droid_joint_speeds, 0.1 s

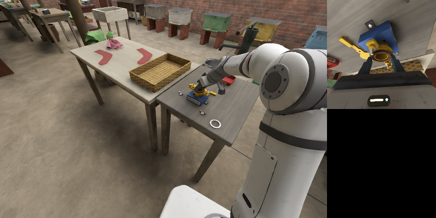R joints -22 25 94 28 38 -53, 632 295 86, 29 43 -85, -83 56 0, 55. Torso joints 303. Base. Camera -6 189 536, 61 34 -72, 49 -87 0

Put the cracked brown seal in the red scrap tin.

[0.00, -0.04, -0.04, -0.05, 0.07, 0.06, 0.60, 0.001, 0.000, 0.000, 0.00]
